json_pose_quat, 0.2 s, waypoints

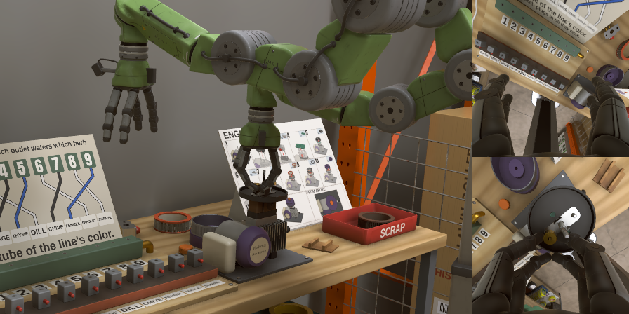R 445 -197 193, 0 0 -100, -86 -51 0, 19, tips 18 -17 147, 18 17 147, -18 9 143, -18 -6 143. L 628 51 332, 0 0 -100, 14 -99 0, 126, tips 18 74 147, 18 -74 147, -18 -74 147, -18 74 147. Base. Camera -265 1408 635, 42 -88 -21, -90 -44 5
{"right": {"position": [0.445, -0.197, 0.193], "rotation": [0.000, -0.869, 0.494, 0.000], "gripper": 0.019, "thumb": [0.018, -0.017, 0.147], "index": [0.018, 0.017, 0.147], "middle": [-0.018, 0.009, 0.143], "ring": [-0.018, -0.006, 0.143]}, "left": {"position": [0.628, 0.051, 0.332], "rotation": [0.001, -0.997, -0.071, -0.001], "gripper": 0.126, "thumb": [0.018, 0.074, 0.147], "index": [0.018, -0.074, 0.147], "middle": [-0.018, -0.074, 0.147], "ring": [-0.018, 0.074, 0.147]}, "base": [0.000, 0.000, 0.000]}

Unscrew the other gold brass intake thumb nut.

{"right": {"position": [0.451, -0.195, 0.194], "rotation": [0.000, -0.773, 0.634, 0.001], "gripper": 0.022, "thumb": [0.018, -0.018, 0.146], "index": [0.018, 0.019, 0.147], "middle": [-0.018, 0.011, 0.143], "ring": [-0.018, -0.009, 0.143]}}
